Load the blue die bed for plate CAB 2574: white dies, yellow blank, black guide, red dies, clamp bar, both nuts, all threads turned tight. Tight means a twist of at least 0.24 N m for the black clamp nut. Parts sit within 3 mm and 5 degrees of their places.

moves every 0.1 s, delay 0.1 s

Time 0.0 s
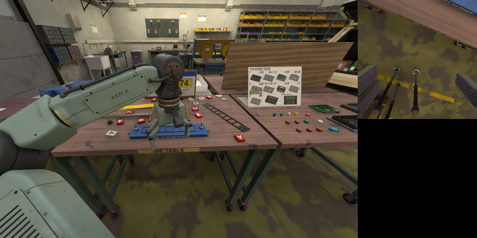C533 R492578336500600500591500541120e422545286 E476533

hold
B500502495
B500507483
B500513466
B501520450
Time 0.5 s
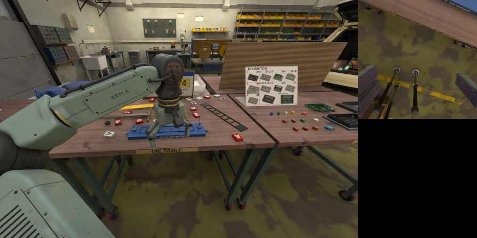C533 R492578336500600500591500541120e421545285 E476533

B502525438
B502527433
B502528430
B501527434
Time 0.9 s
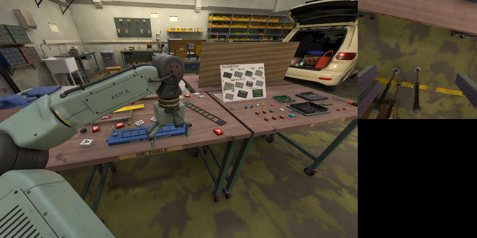C533 R492578336500600500591500541120e421545284 E476533

B501524441
B501519452
B501512468
hold
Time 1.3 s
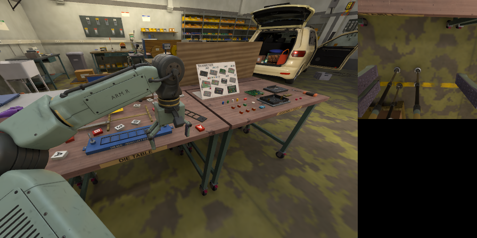C533 R492578336500600500591500541120e421545285 E476533

hold
hold
B500501499
hold
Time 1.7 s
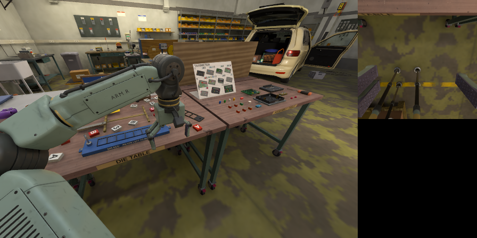C533 R492578336500600500591500541120e422545286 E476533

hold
hold
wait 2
E502501
E519509
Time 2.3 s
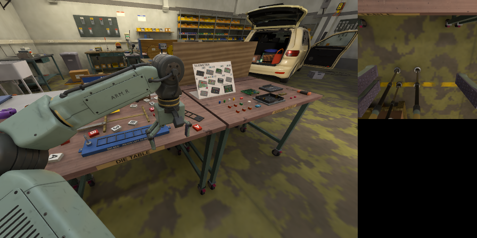C533 R492578336500600500591500541120e422545286 E476533

E547524
E575538
E588545
E579540
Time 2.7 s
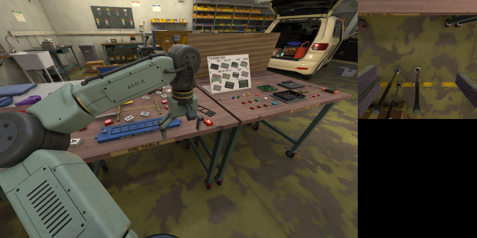C537 R507577336500600500596500528120e430544297 E484537

hold
hold
hold
hold
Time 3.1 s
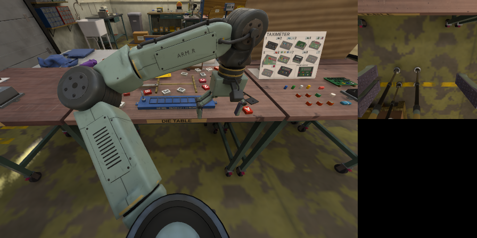C545 R534574332500600500600500501120e450541314 E499545

hold
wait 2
B501499500
B505497500
B512494500
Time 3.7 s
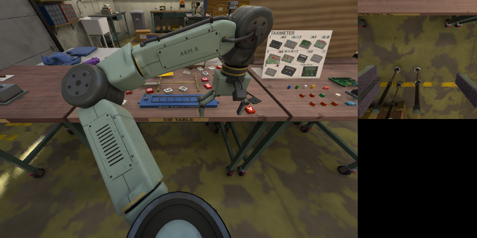C545 R535574331500600500600500501120e451541314 E500545

B520490500
B528485500
B535481500
B543477500
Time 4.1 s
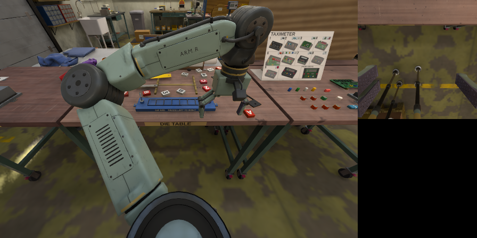C545 R535574331500600500600500501120e450541313 E500545

B549474500
B554472500
B557470500
B562468500
